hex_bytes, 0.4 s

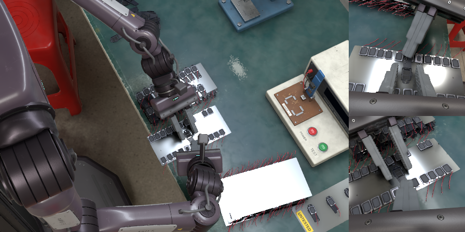R 66 1416 549, -6 68 73, 100 0 9, 0. L 47 1417 587, 38 65 -66, -86 0 -51, 28. Camera 1437, 1 91 41, 100 -1 0

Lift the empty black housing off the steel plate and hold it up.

800800800800800800FF47FE7FA7FD80280C801C83
